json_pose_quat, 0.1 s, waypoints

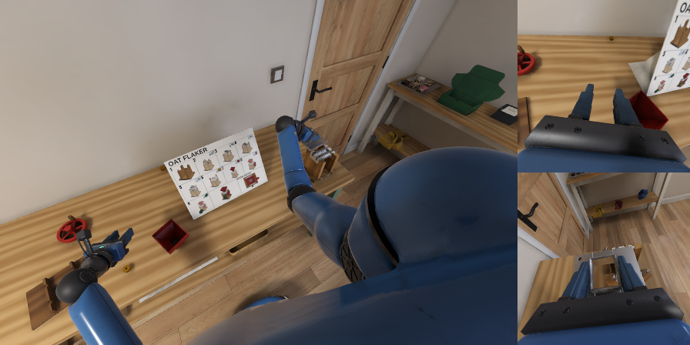R 615 -612 248, 7 -81 -58, -100 -5 -4, 51. L 564 252 185, 78 -25 -58, -30 -95 0, 37. Base. Camera 98 -38 863, 55 -30 -78, -48 -88 0
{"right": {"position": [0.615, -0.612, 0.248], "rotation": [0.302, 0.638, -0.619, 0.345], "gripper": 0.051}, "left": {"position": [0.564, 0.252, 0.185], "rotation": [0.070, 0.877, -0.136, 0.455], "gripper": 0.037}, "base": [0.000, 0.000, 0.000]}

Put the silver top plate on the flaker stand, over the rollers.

{"right": {"position": [0.611, -0.629, 0.225], "rotation": [0.322, 0.632, -0.623, 0.332], "gripper": 0.042}, "left": {"position": [0.563, 0.252, 0.185]}, "base": [0.000, 0.000, 0.001]}
